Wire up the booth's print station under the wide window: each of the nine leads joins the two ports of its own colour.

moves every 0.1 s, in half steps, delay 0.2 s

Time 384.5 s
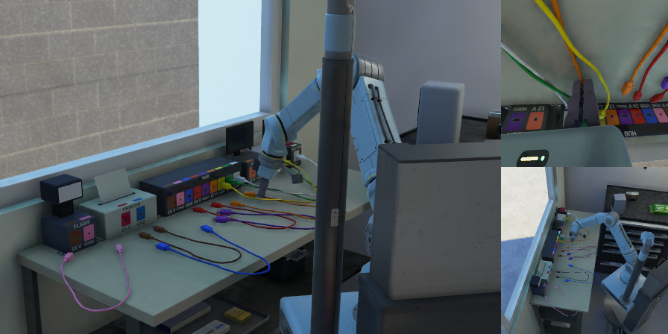C517 R507657702475597509465500406002e560563643

R511500500
R511500502
R511500502
R511502502
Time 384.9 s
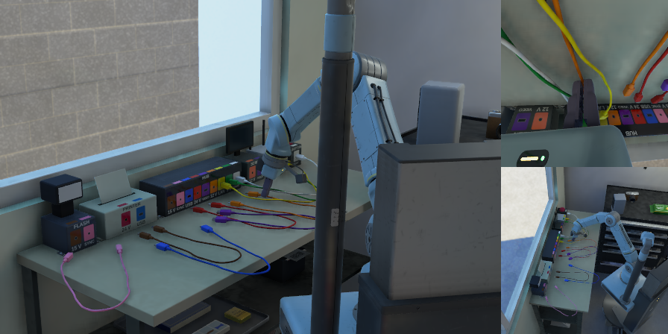C517 R509657702475597509465500406002e562563643

R511502502
R511500502
R511500502
R511500502
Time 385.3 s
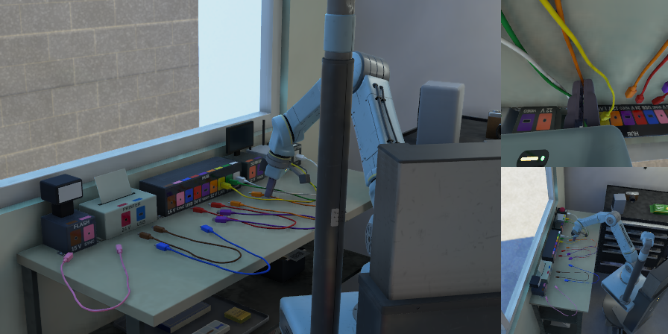C517 R512657703475597509465500406002e563563643

R511502502
R511500502
R510500503
R511500502
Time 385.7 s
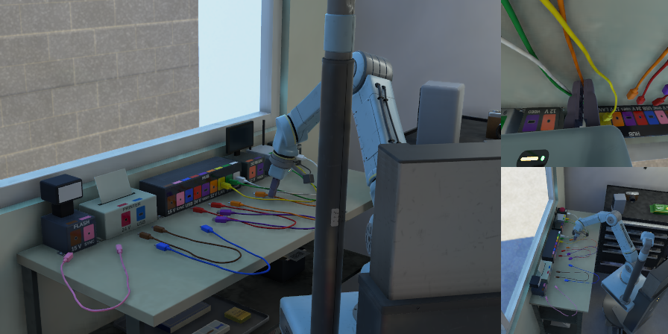C517 R514657703475597509465500406002e565562643

R511502500
R511502500
R507502502
hold
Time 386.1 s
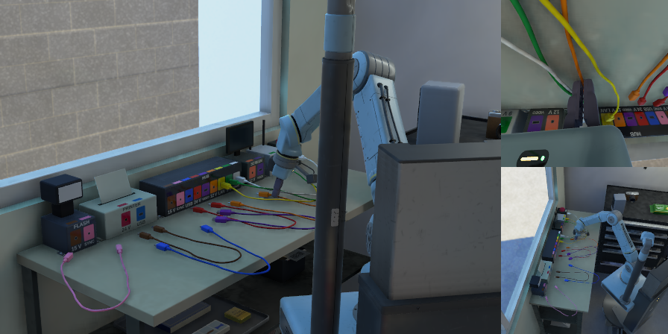C517 R517657703475597509465500406002e567562643

hold
hold
R499500498500500500510
R499500496
hold
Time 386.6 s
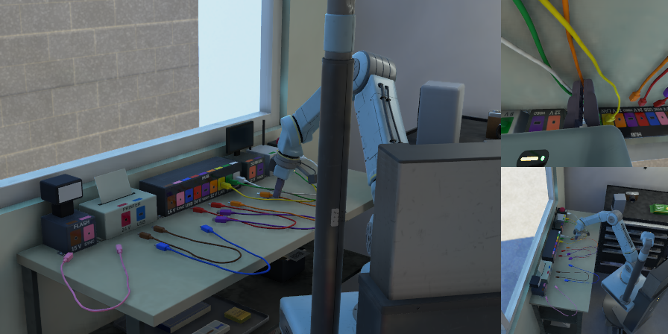C517 R517657704475597509465500406002e567562643

hold
hold
R502494499
R502484499
R502468499
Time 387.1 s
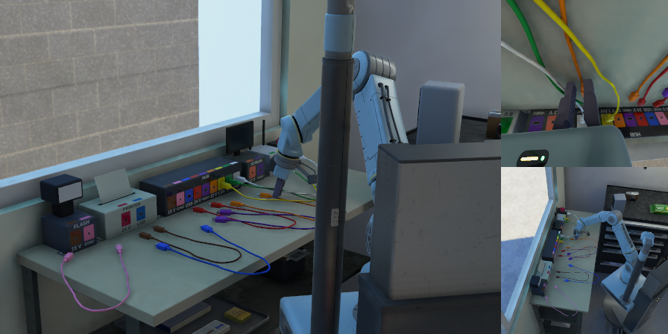C517 R517657703475597509465500406013e567562643

R500458500
R497458499500496500500
R491468499500490500507
R482486503500484500500
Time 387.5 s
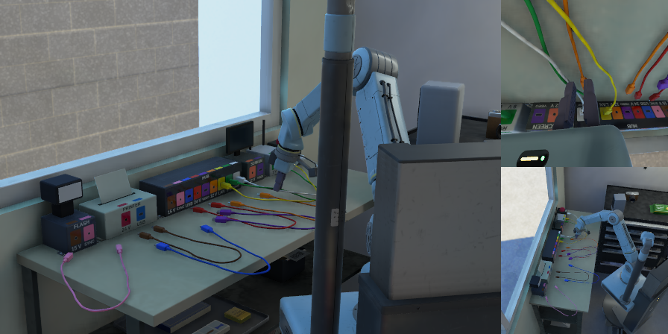C517 R517651703475597509465500406013e568559640

R475502503500480500500
R477510502500482500500
R485508500500488500500
R494504500500494500500
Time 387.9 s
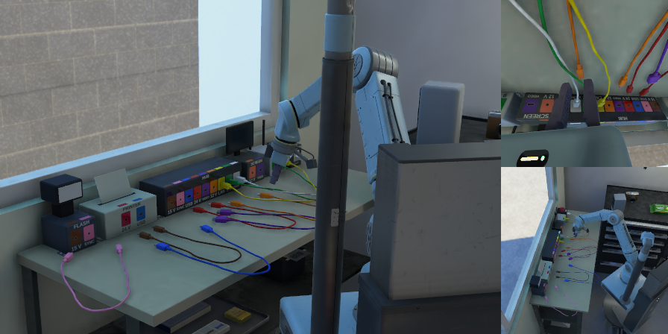C517 R514647703475597506475500403020e567560641

hold
R500500500
hold
hold
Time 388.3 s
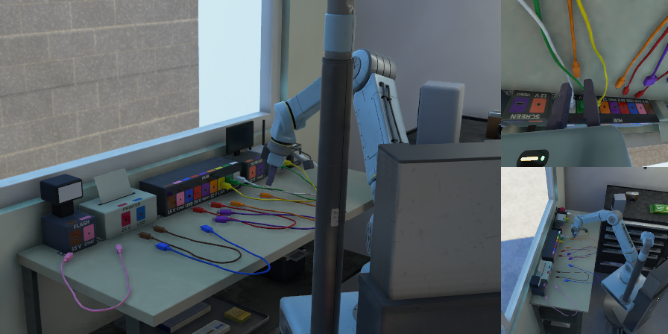C517 R512648703474597505481500402020e567561642

R491500499500512500487
R484500498500522500500
R480500497500526500500
R482500498500526500500
R489500498500516500500
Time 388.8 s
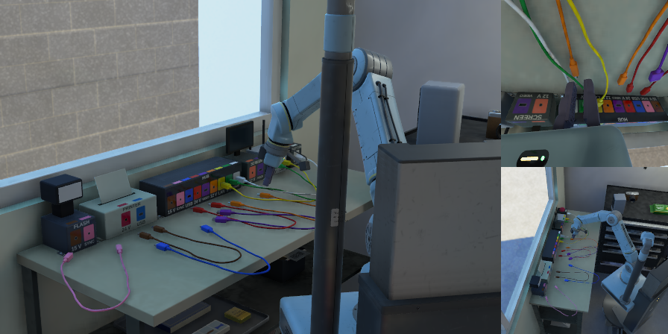C517 R510648703475597508470500404006e565561641

hold
hold
hold
hold
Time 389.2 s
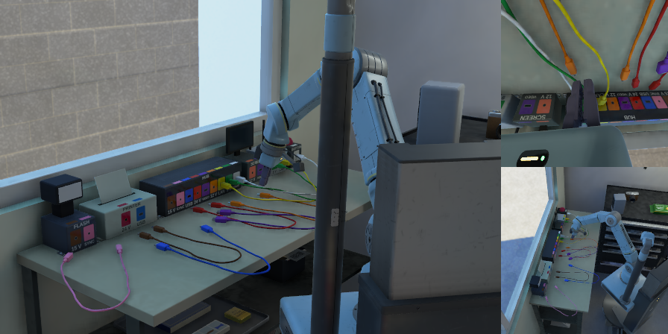C517 R508648703476596510461500408004e561560640

R500516500
R500532500
R501536504
R502530506
R505516513
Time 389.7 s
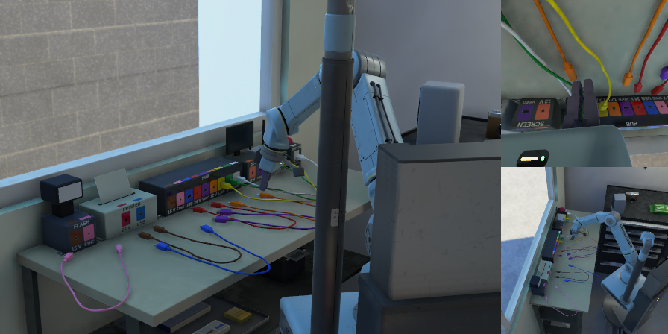C517 R508652703476597510461500408004e561561641

R507506517
R507500512
hold
hold
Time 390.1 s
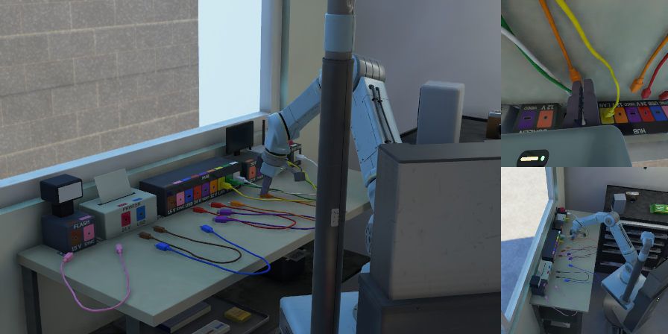C517 R509656705476596510461500408003e561564644

hold
R497500499500500500514
hold
hold
hold
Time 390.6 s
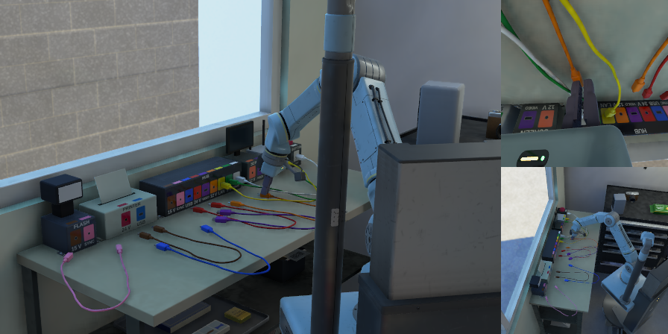C517 R509656706476596510461500408008e561564644

hold
R500506500
R500512500
R500518500
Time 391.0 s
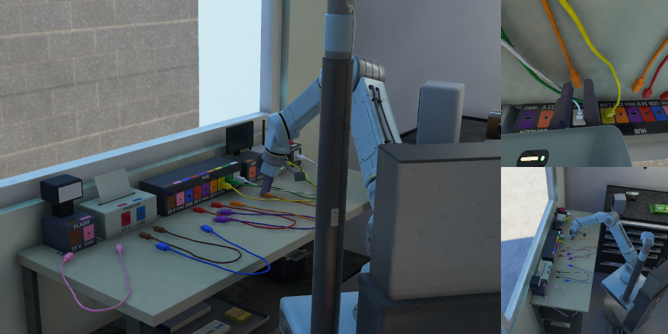C517 R509656706476596510461500408017e561564644

R500520500
hold
hold
R500500500
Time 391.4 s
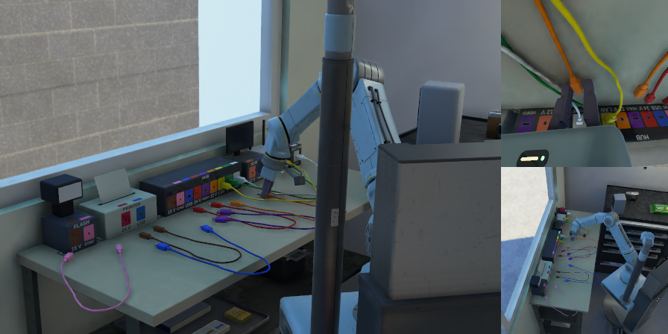C517 R509659706476597510461500408017e561565645

hold
R500500500500500500482
R501500502
R501500504
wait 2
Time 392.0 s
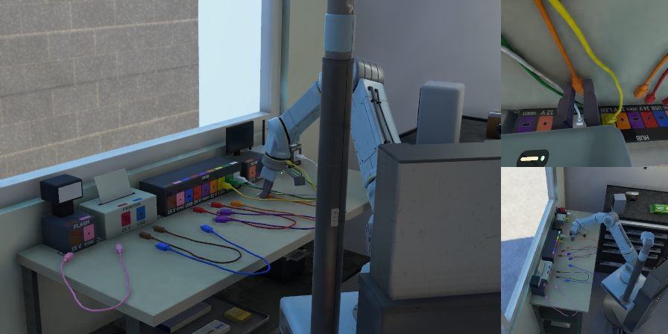C517 R509659706476596510461500408012e561565645

hold
R511500496
R522496489
R531488486
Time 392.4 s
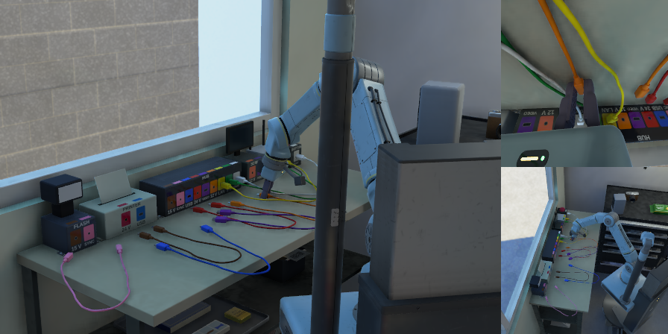C517 R509659706476596510461500408011e561566645

R530476488500502500500
R520456496500506500500
R503446512498510501500
R488460546500514500500
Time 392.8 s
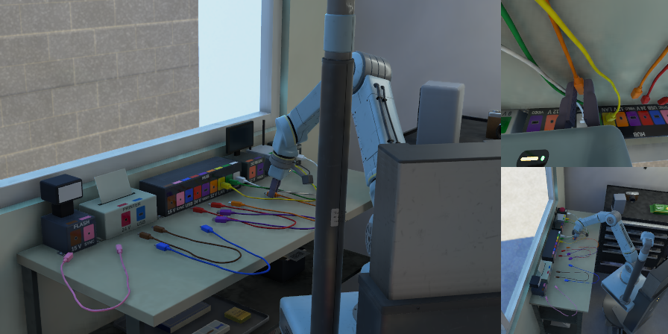C517 R515656704476596510461500408011e565562642

R479480577500516500500
R470494593500520500500
R470500598500522500500
R475510579502518499500
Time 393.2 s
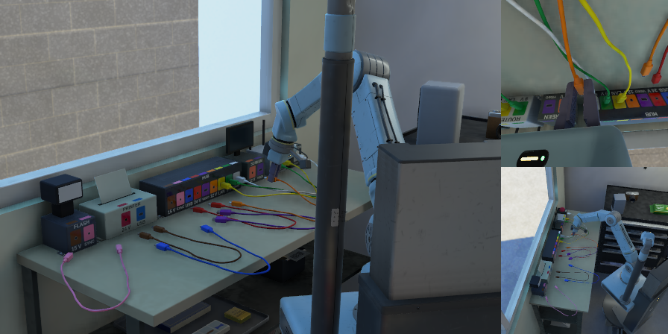C517 R513648713477596512452499412011e562563643

R483518556502514499500
R488518530502508499500
R494518513500504500500
R497510503500502500500
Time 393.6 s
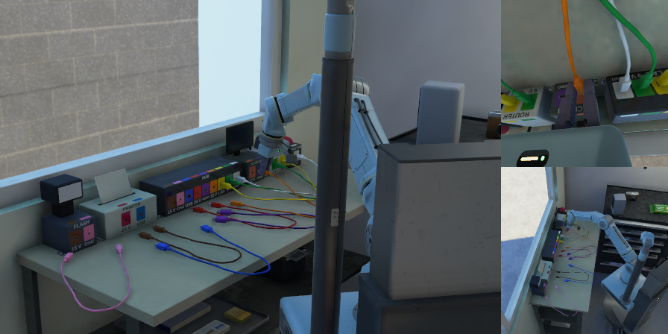C517 R507649730479596515440500420011e554577652

R497502503
R496500501
hold
hold
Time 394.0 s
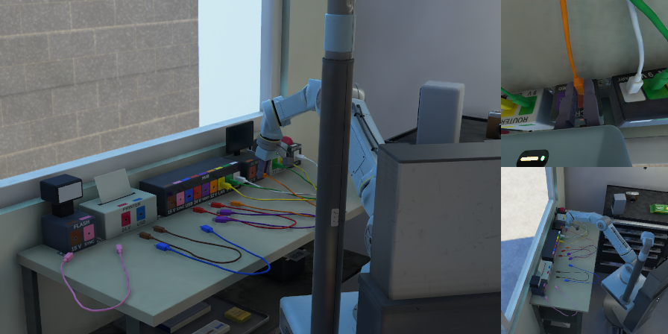C517 R506652732479597516439500421011e552580654

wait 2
R498500501
R495500504
R493502505
R493502505
R492500507
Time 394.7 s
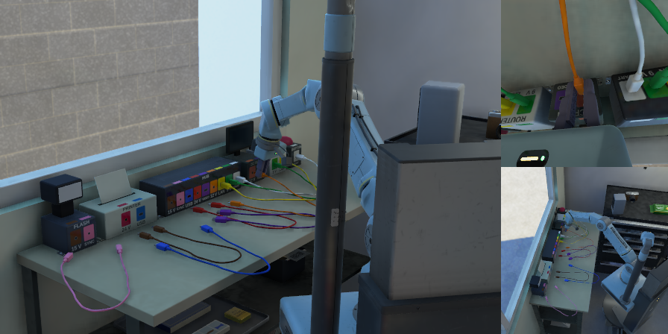C517 R505652732479597516439500421011e552581654

R492500507
R490500506
R487500505
R483500507
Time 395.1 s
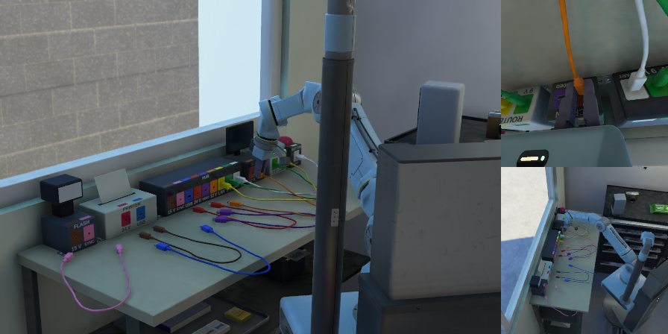C517 R504652733480597515439500421011e550583655

R484500508
R480500510503500503500
R476500509
R476500509
